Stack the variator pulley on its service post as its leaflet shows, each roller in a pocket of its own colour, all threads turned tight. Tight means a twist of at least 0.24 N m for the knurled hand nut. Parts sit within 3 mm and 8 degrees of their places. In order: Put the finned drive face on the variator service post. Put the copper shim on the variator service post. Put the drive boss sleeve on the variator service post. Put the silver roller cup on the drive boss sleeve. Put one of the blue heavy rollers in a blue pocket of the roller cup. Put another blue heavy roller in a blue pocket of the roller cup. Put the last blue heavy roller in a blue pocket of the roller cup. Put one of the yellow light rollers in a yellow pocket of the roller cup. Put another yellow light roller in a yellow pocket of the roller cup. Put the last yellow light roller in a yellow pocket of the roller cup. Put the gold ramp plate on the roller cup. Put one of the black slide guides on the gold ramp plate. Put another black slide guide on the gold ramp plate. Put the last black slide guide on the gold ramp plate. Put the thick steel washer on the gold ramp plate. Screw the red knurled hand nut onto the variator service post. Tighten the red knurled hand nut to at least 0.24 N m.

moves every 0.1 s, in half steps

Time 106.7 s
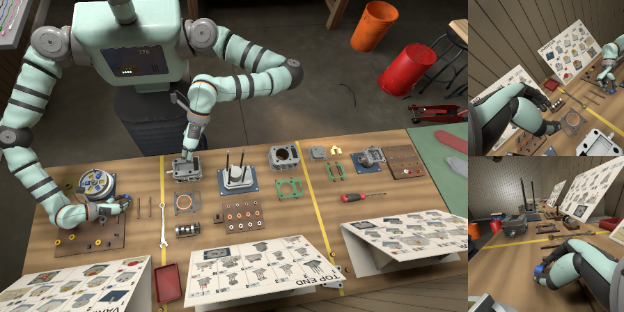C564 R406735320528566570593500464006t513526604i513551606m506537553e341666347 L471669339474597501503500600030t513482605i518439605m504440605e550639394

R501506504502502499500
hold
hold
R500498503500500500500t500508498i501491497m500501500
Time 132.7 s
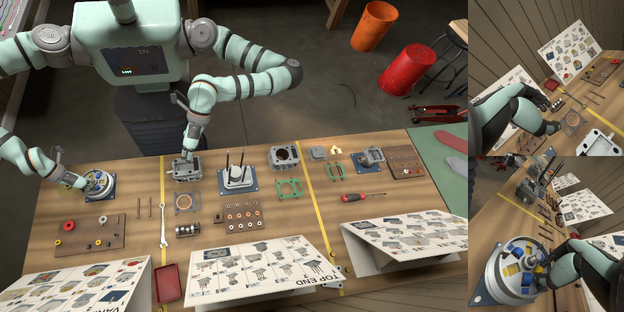C564 R376721325500600501593500462006t513526604i514552606m505537552e310628363 L471669339474597501503500600030t513482605i518439605m504440605e550639393

hold
Ri500502500m500499504
Ri499502500m500500505
Rm500501506
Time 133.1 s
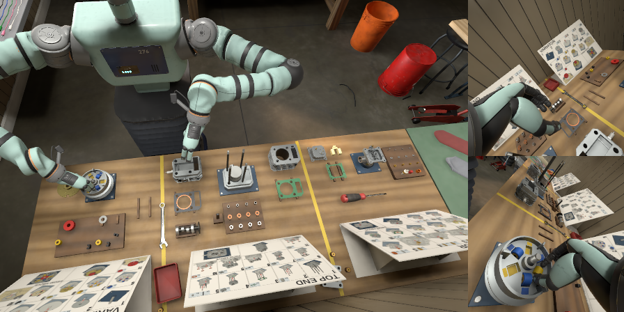C564 R376721325500600501593500462008t513524604i514554606m506537555e310628363 L471669339474597501503500600030t513482605i518439605m504440605e550639393

R500492503m500500504
R500484503m500500503
R499474498497500500500
R497466492496498501500m500500502
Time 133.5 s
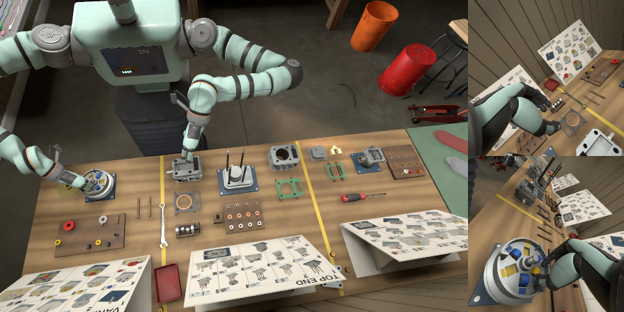C564 R375718324500600500593500462009t513524604i513555606m506537560e309626364 L471670339474597501503500600030t513482605i518439605m504440605e550639393

R487474474488496504500
R476494447476494509500m500500502
R467510426467492513500
R461522419463492514500
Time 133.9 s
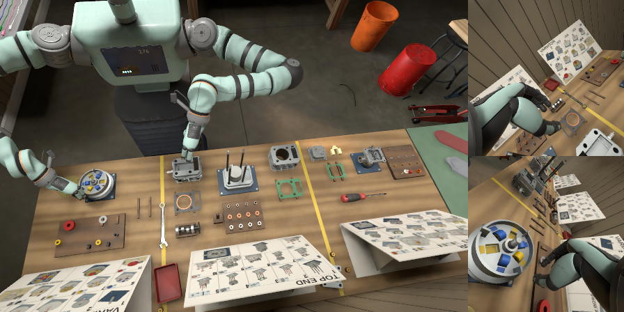C564 R371716313495599484594500466009t513524604i513555606m506537562e309626364 L471669339474597501503500600030t513482605i518439605m504440605e550639393

R459528415462490513500
R457528414462490513500
R457528414462490513500e506558488 Le497502500
R458530411460490511500e492600509
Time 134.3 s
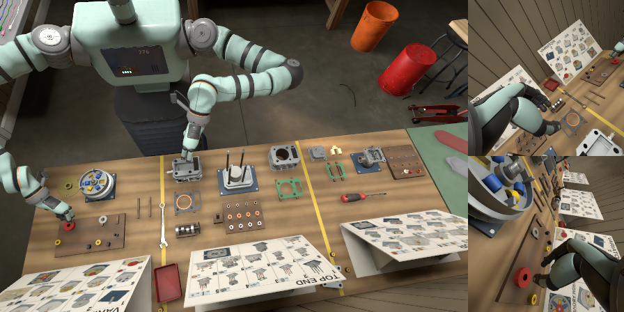C564 R363722295489591459596500473009t513524604i513555606m506537562e311635360 L471669339474597501503500600030t513482605i518439605m504440605e550639393

R460528420463492509500
R464520442469494506500
R475514469481498505500
R489504489491500502500
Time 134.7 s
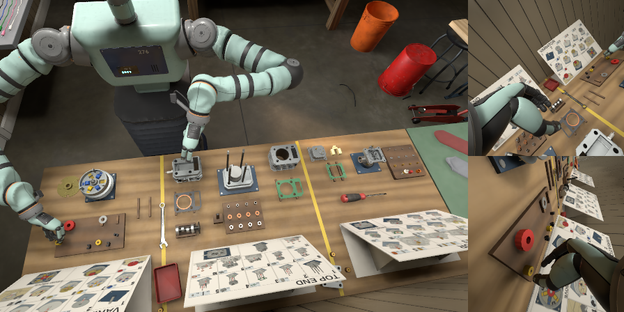C564 R356728279487579439598500479009t513524604i513555606m506537562e310654365 L471669339474597501503500600030t513482605i518439605m504440605e550639394

hold
hold
hold
hold
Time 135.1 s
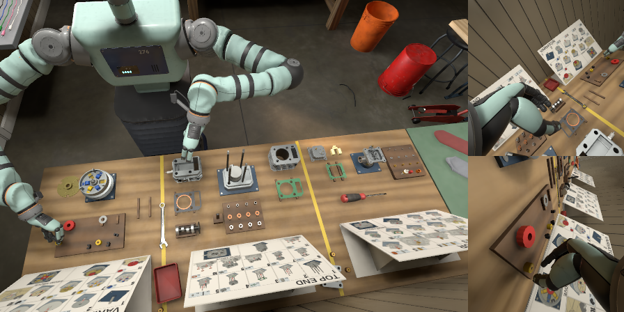C564 R355728278487577438598500479009t513524604i513555606m506537562e310655365 L471669339474597501503500600030t513482605i518439605m504440605e550639393

R501504502t500495500i500504500
R501510502498500501500
R501518502
R502520503
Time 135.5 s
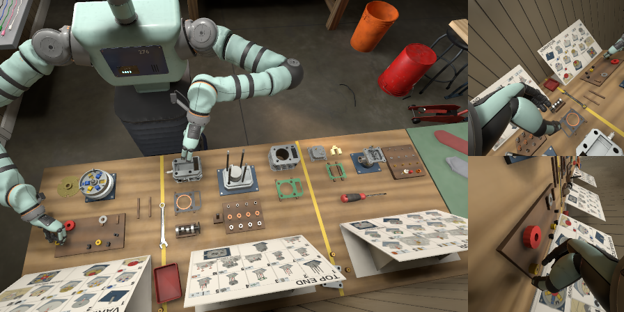C564 R355732278486577437598500479015t513520604i513558606m506537562e310658365 L471669339474597501503500600030t513482605i518439605m504440605e550639393

R501516504
R500508503
R500502503
hold
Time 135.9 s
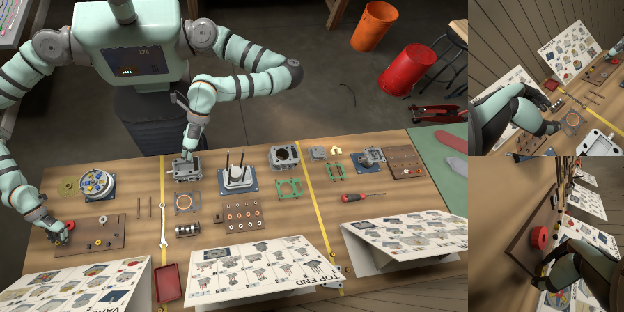C564 R355734278486577437598500479016t513519604i513559606m506537562e311661366 L471669339474597501503500600030t513482605i518439605m504440605e550639393

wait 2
R501496502t500505500i500494500
hold
Rt499505500i500494500
Rt499504500i500495500
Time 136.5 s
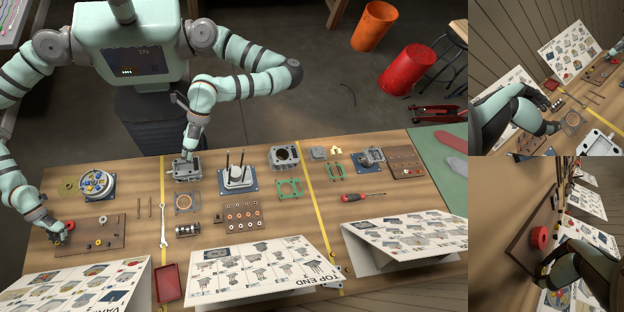C564 R355734278486577437598500479009t513524604i513553606m506537562e311661366 L471669339474597501503500600030t513482605i518439605m504440605e550639393

Rt499504500
Rt500501500i500496499
Rt501505498i501492497m500500499
Rt502509497i502489496m500500497
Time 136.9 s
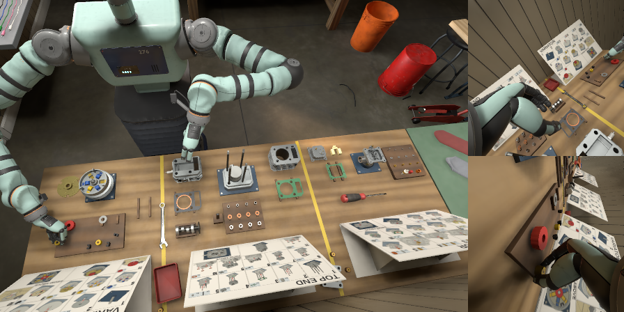C564 R355734278486577437598500479007t512524605i513551606m506537562e311661366 L471669339474597501503500600030t513482605i518439605m504440605e550639393

R501492502t502511496i502490496
R501482502t501512497i502490497m500500497
R502474509510502497500m500500497
R502468522528508493500
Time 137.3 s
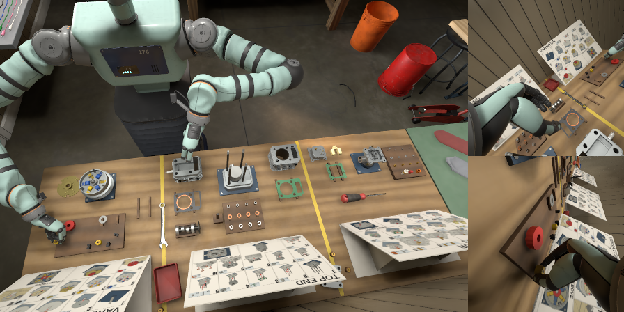C564 R355732279487577438598500479006t513525604i514550605m506537559e310657365 L471670339474597501503500600030t513482605i518439605m504440605e550639393

R502468534544512488500i501489496m500500497
R501470543560516483500
R500478548569520478500
R497486548570520475500t501510497m500500498
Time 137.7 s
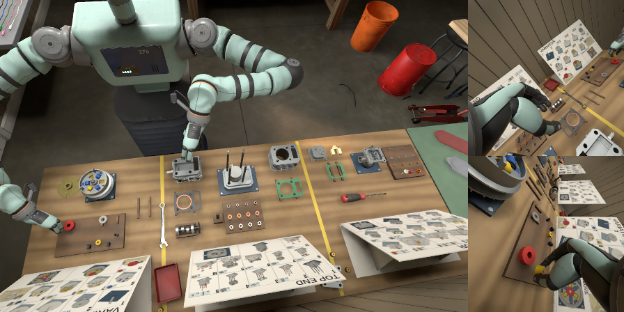C564 R355727289492597479594500466006t513525604i513550605m506537555e310648362 L471669339474597501503500600030t513482605i518439605m504440605e550639393

R496494549569520471500
R496504549568520467500
R497514551567520465500t502511497m500501498
R497520551566520464500
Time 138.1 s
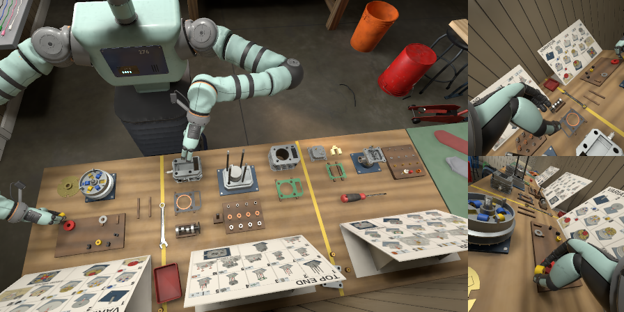C564 R354728301516594529588500452006t513525604i513550605m506538554e313653360 L471669339474597501503500600030t513482605i518439605m504440605e550639393

R496528549560518463500
R496532547554516465500
R497530538542514472500
R500524523523508484500
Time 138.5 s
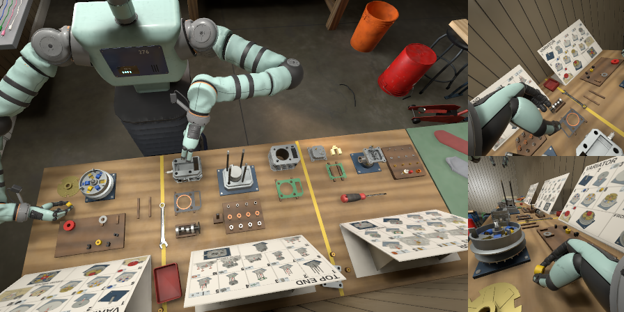C564 R354734311543568559581500441007t513525604i513550605m506538552e321666358 L471669339474597501503500600030t513482605i518439605m504440605e550639393

R501516512
R502504506502500499500
R501498504
hold
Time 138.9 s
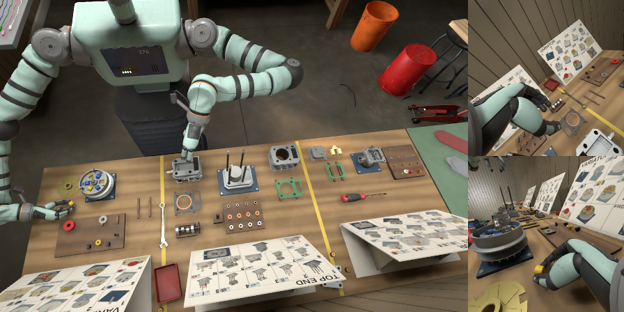C564 R354737313546564561580500440007t513525604i513550605m506538552e324669358 L471669339474597501503500600030t513482605i518439605m504440605e550639393

hold
Rt500506499i501495499
Rt500501500i500499500
Rt500499500i500501500
Rt500498500i500501500
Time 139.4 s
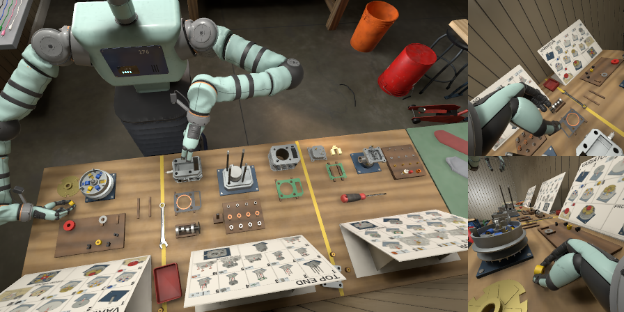C564 R354737313546565561580500440009t513524605i513551606m506538552e324669358 L471669339474597501503500600030t513482605i518439605m504440605e550639393

Rt500498500i500502500
Rt500497500i500503500
Rt500496500i500506500m500499504
Rt500498500m500500504
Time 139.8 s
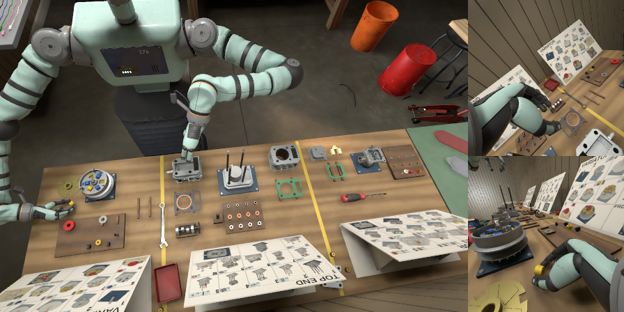C564 R354737313546565561580500440013t513520605i513555606m506538553e324669358 L471669339474597501503500600030t513482605i518439605m504440605e550639393

Rm500500505
Rm499500505
hold
hold
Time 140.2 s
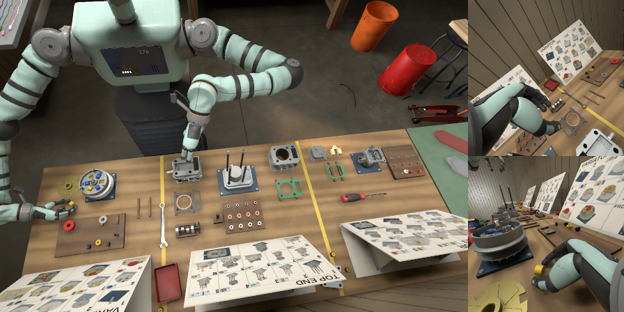C564 R354737313546565561580500440016t513520605i513558606m505537559e324669358 L471669339474597501503500600030t513482605i518439605m504440605e550639393

R501492502m500500502
R501482502
R499474506495510504500
R499470508489526511500m500500501
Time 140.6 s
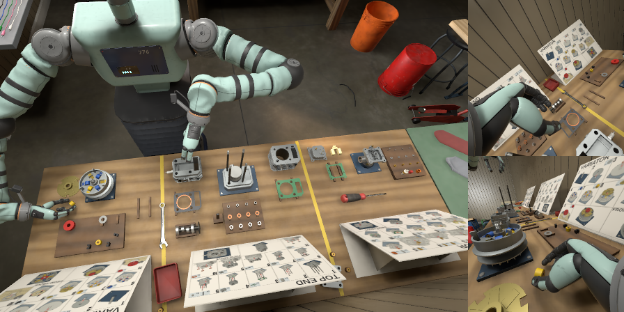C564 R354734313547566559578500438016t513520605i513558606m505537561e319666360 L471670339474597501503500600030t513482605i518439605m504440605e550639393

R499470511484542518500
R497474512480558523500m500499501
R500480513480566529500
R503486513482566532500
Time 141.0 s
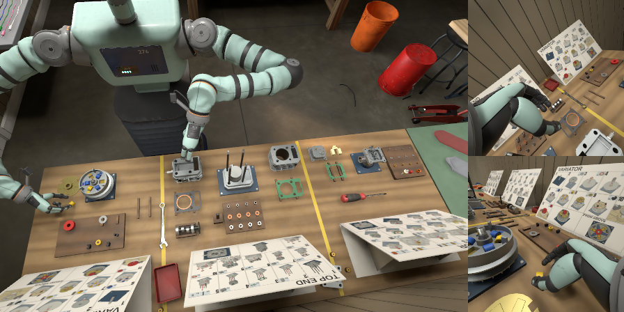C564 R354730314550581529548502412015t513520605i513558606m505537562e301651376 L471669339474597501503500600030t513482605i518439605m504440605e550639394

R506490511485560530500
R508490507490548523500
R504492505495540519500e530430451
R499494506496540521500e527454460
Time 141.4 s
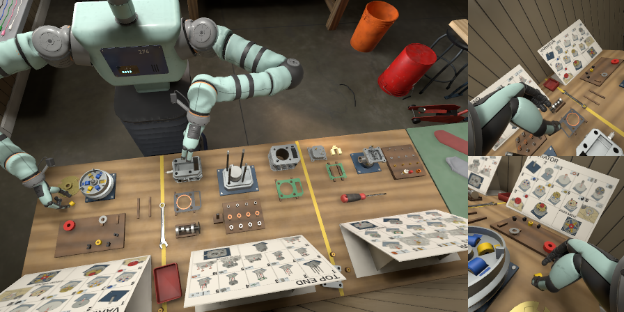C564 R355729314540591504510500401015t513520605i513558606m505536562e303634372 L471670339474597501503500600030t513482605i518439605m504440605e550639393

R499496506501550527500e526476465
R502498506504560535500e529498459
R505502509513566538500
R505502509517564538500
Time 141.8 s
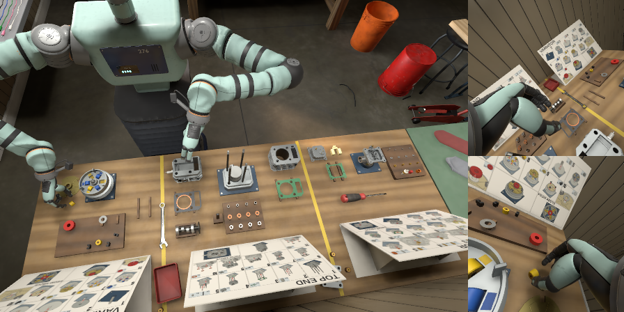C564 R354729315518598494467501406015t513520605i513558606m505536562e309632363 L471669339474597501503500600030t513482605i518439605m504440605e550639394

R507500505515552532500
R507500502512538521500e554508449
R505500503507522512500
hold
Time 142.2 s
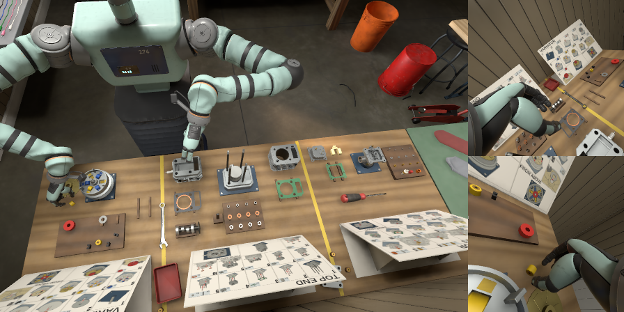C564 R354730316500600500440500420015t513520605i513558606m505536562e319633354 L471670339474597501503500600030t513482605i518439605m504440605e550639393

hold
hold
hold
hold
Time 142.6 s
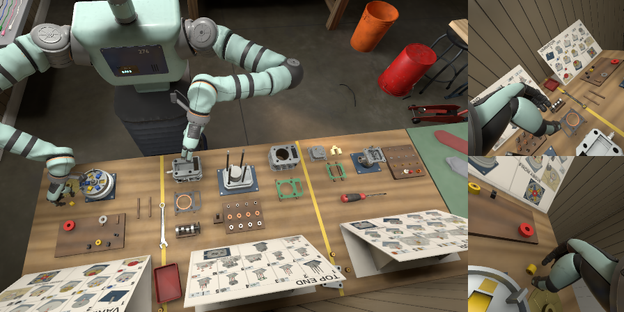C564 R354730316499600500440500420015t513520605i513558606m505536562e319633353 L471669339474597501503500600030t513482605i518439605m504440605e550639394

R503508495500498500500
R504518489500496500500
R504520492
R503518498
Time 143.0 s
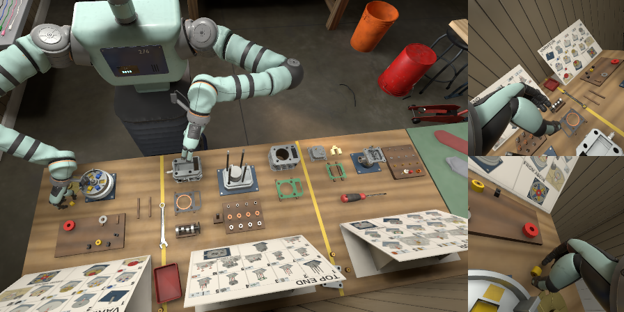C564 R355733314499600501441500419015t513520605i513558606m505536562e321636352 L471670339474597501503500600030t513482605i518439605m504440605e550639394

R502508499
hold
R500498503
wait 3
Rt500506500i500494500
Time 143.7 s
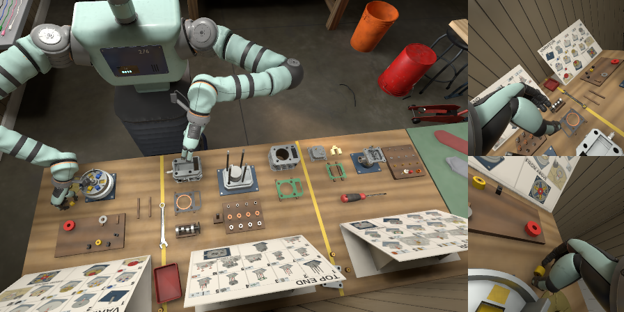C564 R355735314499600500441500419015t513520605i513558606m505536562e321637351 L471670339474597501503500600030t513482605i518439605m504440605e550639394

hold
Ri500493500
Rt499505500i500493500
Rt499505500i500493500
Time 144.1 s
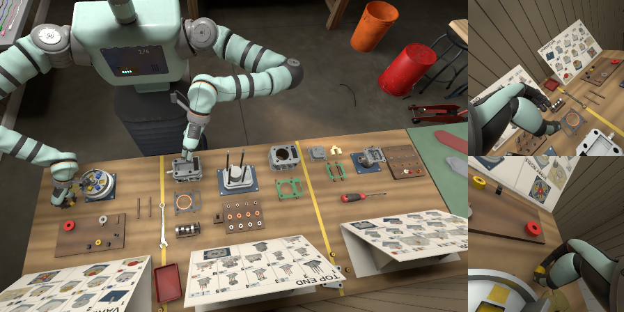C564 R355735314499600500441500419005t513526605i513551606m505536562e321637351 L471669339474597501503500600030t513482605i518439605m504440605e550639394

Rt500505500i501494500
Rt501504498i501493497
Rt501509496i502488495m500500498
Rt502514494i503485493m500500497
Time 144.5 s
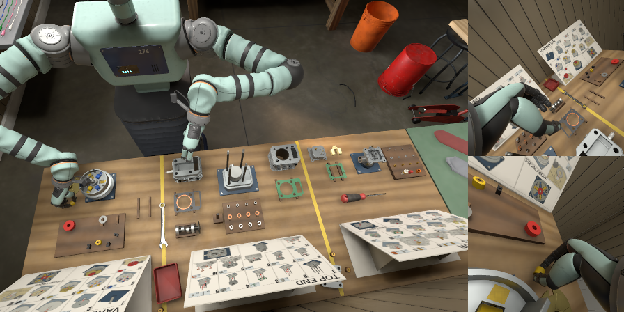C564 R355735314499600500441500419004t513526605i513548606m505536562e321637351 L471670339474597501503500600030t513482605i518439605m504440605e550639394

Ri502487495
R501490502499498498500t502515495m500500497
R502478503t502514496m500500497
R510456510499492498500t501514496
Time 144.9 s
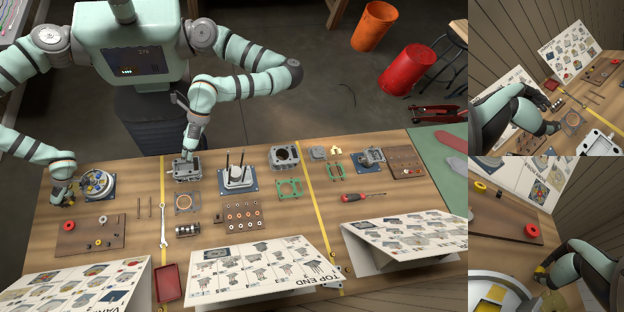C564 R355732314500600500443500418003t513527604i513548606m505537558e320636352 L471670339474597501503500600030t513482605i518439605m504440605e550639394

R524428517499482498500
R537414524499472496500m500500497e480446523
R548414531498462494500e478448527
R561428541497450492500e480462529
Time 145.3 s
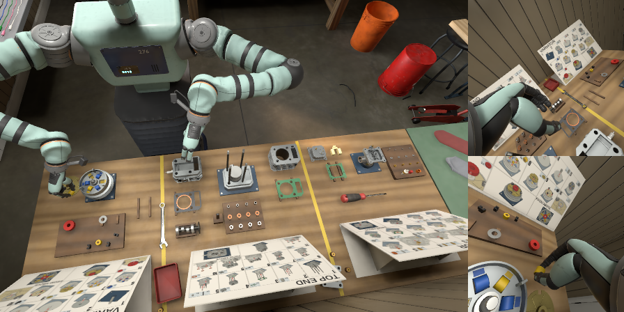C564 R365714320504600498465500406003t513527604i513548606m505537555e315625357 L471670339474597501503500600030t513482605i518439605m504440605e550639394

R577448549497440490500m500501498
R582478552499436488500
R576508547501438489500
R557524537503454490500
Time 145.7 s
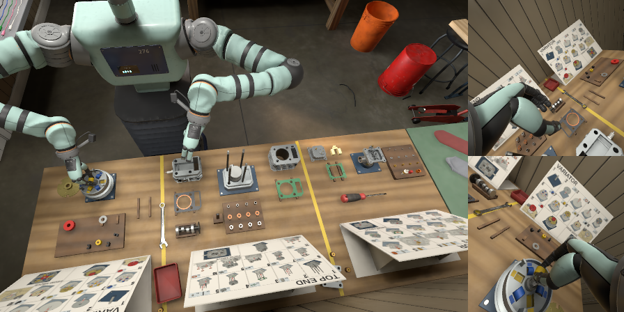C564 R381712330511599501509500400003t513527604i513548606m505538553e313624360 L471669339474597501503500600030t513482605i518439605m504440605e550639394

R532528521501476494500
R512522509499490496500
R504508505500496497500
hold
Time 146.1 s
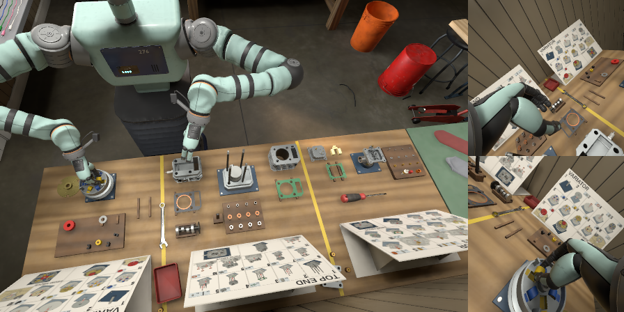C564 R384716332513599503517500401003t513527604i513548606m505538553e314628358 L471669339474597501503500600030t513482605i518439605m504440605e550639393

hold
hold
hold
R500506503e505500493
R500512503
